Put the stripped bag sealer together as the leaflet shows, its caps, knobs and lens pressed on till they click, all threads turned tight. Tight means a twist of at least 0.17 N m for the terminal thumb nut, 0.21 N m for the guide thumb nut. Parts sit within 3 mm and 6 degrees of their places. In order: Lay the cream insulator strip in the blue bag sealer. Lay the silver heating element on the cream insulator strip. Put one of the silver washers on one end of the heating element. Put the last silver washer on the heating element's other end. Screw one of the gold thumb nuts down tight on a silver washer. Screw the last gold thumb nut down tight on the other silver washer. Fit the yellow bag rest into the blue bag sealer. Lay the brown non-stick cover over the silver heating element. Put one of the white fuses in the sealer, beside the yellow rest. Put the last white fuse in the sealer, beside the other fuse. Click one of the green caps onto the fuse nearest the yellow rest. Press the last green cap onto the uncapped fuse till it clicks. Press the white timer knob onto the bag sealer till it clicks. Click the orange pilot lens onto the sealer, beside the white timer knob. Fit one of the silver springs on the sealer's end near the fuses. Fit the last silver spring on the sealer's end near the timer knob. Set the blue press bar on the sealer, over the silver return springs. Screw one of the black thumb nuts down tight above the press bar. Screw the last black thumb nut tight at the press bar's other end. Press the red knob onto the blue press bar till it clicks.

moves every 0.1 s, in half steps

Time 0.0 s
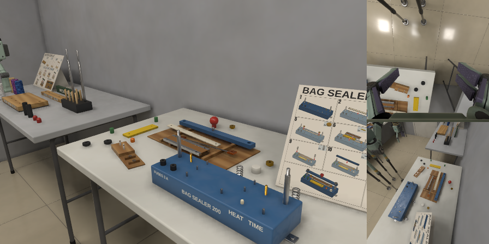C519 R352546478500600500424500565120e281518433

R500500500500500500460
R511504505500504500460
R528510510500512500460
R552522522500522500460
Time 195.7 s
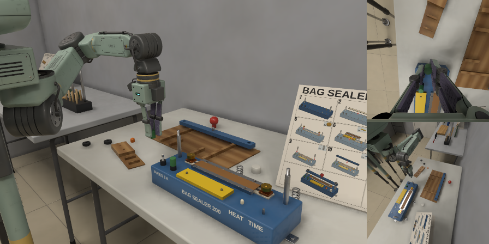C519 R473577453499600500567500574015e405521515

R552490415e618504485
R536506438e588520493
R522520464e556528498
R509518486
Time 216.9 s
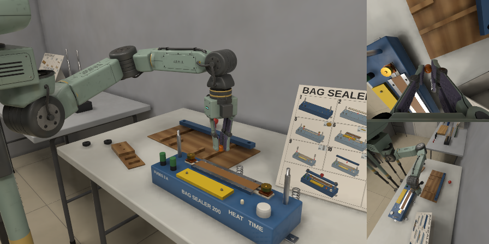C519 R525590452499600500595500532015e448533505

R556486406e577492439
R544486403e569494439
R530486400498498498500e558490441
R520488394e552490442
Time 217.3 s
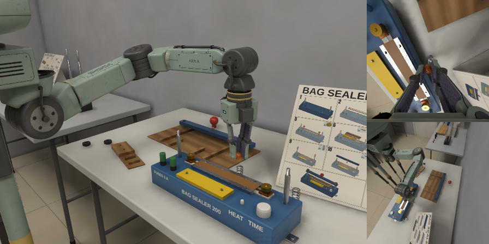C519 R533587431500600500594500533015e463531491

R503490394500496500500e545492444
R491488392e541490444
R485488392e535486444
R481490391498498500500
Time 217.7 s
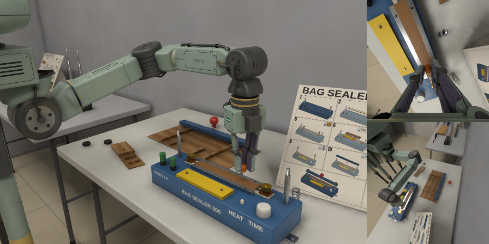C519 R531585409500600501594500535015e472529479

R480496395
R480502405
R486516433500498500500
R493526459e513506476
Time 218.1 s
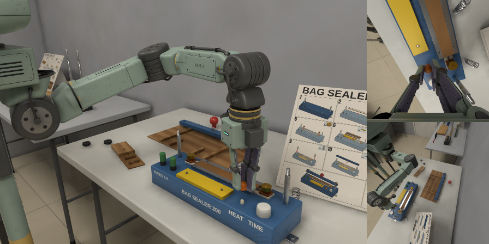C519 R527587392500600501593500536015e478529468

R499520485
hold
hold
hold
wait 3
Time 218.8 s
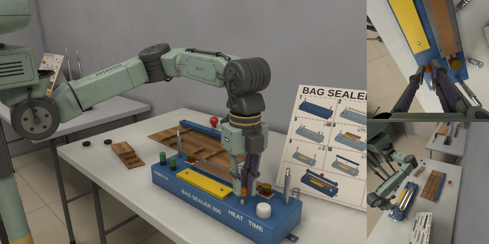C519 R527588391500600500593500536015e479529467

R500512500
R500522500
R498524500
R498520500
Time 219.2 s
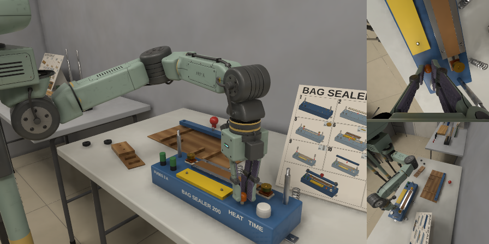C519 R527592391500600500593500536015e479531467

R500518500
R500520500
R500520500
R500520500
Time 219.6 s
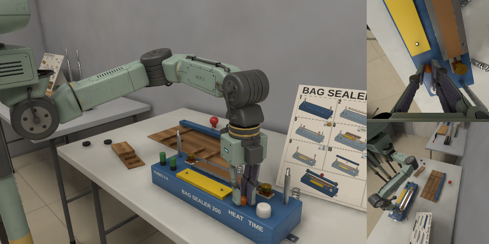C519 R527594391500600500593499536015e480533468

R500522500
hold
hold
R500514500e497498503
R500508500
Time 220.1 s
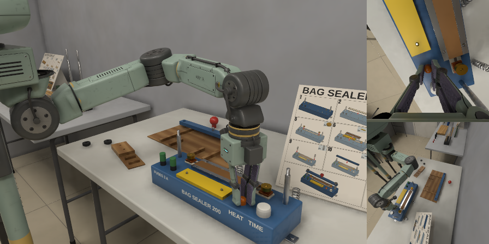C519 R527595391500600500593500536015e480533468

R500500500
R500496500
R500494500
hold
hold
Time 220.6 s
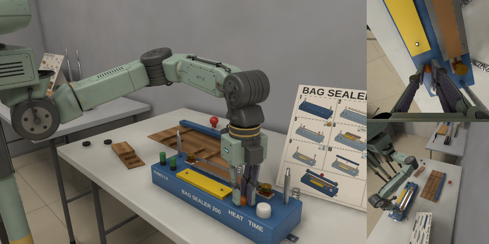C519 R527595391500600500593500536015e480532468

R500494500500500500510
R500494500500500500509
hold
hold
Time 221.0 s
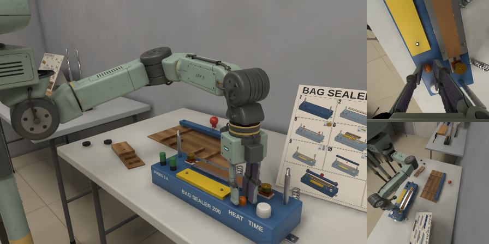C519 R527594391500600500593500536024e480532468

R502494502500502500500
R501478504500504500500
R505462524500514500515
R509456553500532500500
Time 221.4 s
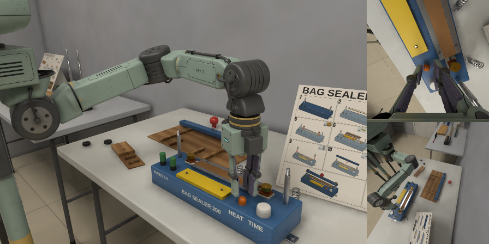C519 R528588394500600500596500530025e479531469

R513462581500550500500e471490549
R516476594500558500500e467498556
R517484600500562500500e467508556
R519490600500564500500e467514554
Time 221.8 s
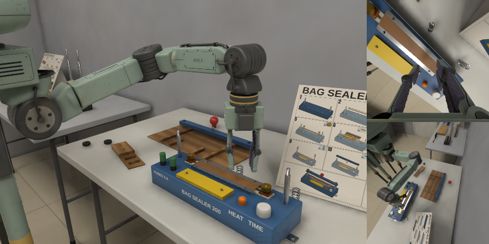C519 R531583413500600500599500489039e472531480

R517494600500564500500e469514548
R517498598502562500500e470516544
R515508581502552500500e476518536
R509520551500532500500
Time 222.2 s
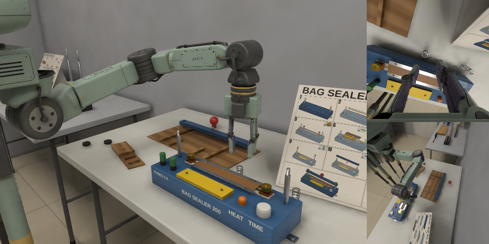C519 R535584431500600499587500451039e467534489

R505524524500516500500
hold
R500502500
hold
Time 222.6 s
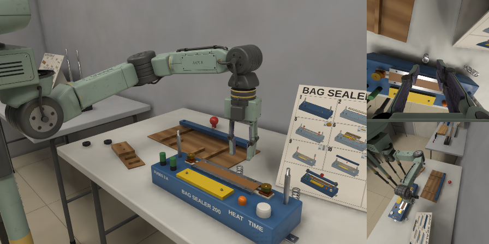C519 R535586433500600499585500448039e466536490

hold
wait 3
R499512504
R498528508
R497546512
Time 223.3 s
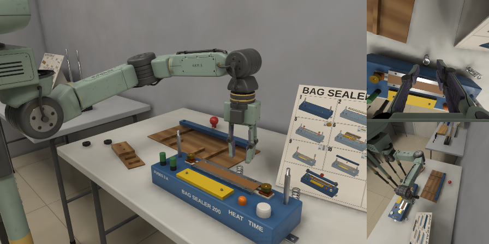C519 R535590434500600500585500448039e465537491

R498556510e495524511
R499558506e496522509
R500554502
R500542502
